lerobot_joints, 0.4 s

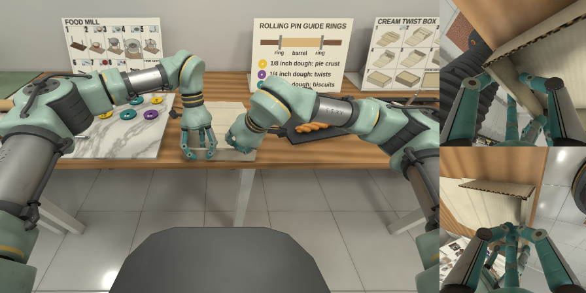R joints 84 30 -77 120 -147 105 83, 513 -52 58, 39 22 -89, -83 51 -23, 0, tips 0 -8 148, 0 1 142, -8 0 148. L joints 92 19 -91 78 -107 114 20, 503 54 34, -33 -11 -94, 95 -5 -32, 33, tips 0 22 146, 23 -14 148, -21 -14 148. Torso joints 247. Base. Head 0 46. Camera 121 -1 464, 69 0 -73, 0 -100 0
{"right_j1.pos": 83.5, "right_j2.pos": 30.4, "right_j3.pos": -77.3, "right_j4.pos": 120.1, "right_j5.pos": -146.8, "right_j6.pos": 104.8, "right_j7.pos": 83.3, "right_grip.pos": 0, "right_thumb_x.pos": 0.0, "right_thumb_y.pos": -7.5, "right_thumb_z.pos": 147.7, "right_index_x.pos": -0.4, "right_index_y.pos": 1.4, "right_index_z.pos": 142.4, "right_middle_x.pos": -8.5, "right_middle_y.pos": -0.1, "right_middle_z.pos": 147.9, "left_j1.pos": 91.9, "left_j2.pos": 18.6, "left_j3.pos": -91.2, "left_j4.pos": 78.1, "left_j5.pos": -107.1, "left_j6.pos": 114.5, "left_j7.pos": 20.3, "left_grip.pos": 23, "left_thumb_x.pos": 0.0, "left_thumb_y.pos": 21.6, "left_thumb_z.pos": 146.2, "left_index_x.pos": 23.2, "left_index_y.pos": -14.1, "left_index_z.pos": 148.3, "left_middle_x.pos": -20.7, "left_middle_y.pos": -14.2, "left_middle_z.pos": 148.1, "t1.pos": 246.8, "forward.pos": 0.0, "left.pos": 0.0, "turn_left.pos": 0.0, "pan.pos": -0.1, "tilt.pos": 45.8}

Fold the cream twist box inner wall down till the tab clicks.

{"right_j1.pos": 82.0, "right_j2.pos": 30.2, "right_j3.pos": -78.1, "right_j4.pos": 119.7, "right_j5.pos": -147.8, "right_j6.pos": 103.9, "right_j7.pos": 83.7, "right_grip.pos": 25, "right_thumb_x.pos": 0.0, "right_thumb_y.pos": 20.8, "right_thumb_z.pos": 127.7, "right_index_x.pos": -21.3, "right_index_y.pos": -12.7, "right_index_z.pos": 122.4, "right_middle_x.pos": 27.3, "right_middle_y.pos": -15.1, "right_middle_z.pos": 117.5, "left_j1.pos": 91.8, "left_j2.pos": 19.2, "left_j3.pos": -90.7, "left_j4.pos": 79.8, "left_j5.pos": -107.9, "left_j6.pos": 113.3, "left_j7.pos": 22.3, "left_grip.pos": 32, "left_thumb_x.pos": 0.0, "left_thumb_y.pos": 31.3, "left_thumb_z.pos": 146.6, "left_index_x.pos": 26.9, "left_index_y.pos": -15.8, "left_index_z.pos": 147.0, "left_middle_x.pos": -26.4, "left_middle_y.pos": -15.3, "left_middle_z.pos": 146.3, "t1.pos": 246.3, "forward.pos": 0.0, "left.pos": 0.1, "turn_left.pos": 0.0, "pan.pos": -0.1, "tilt.pos": 45.8}
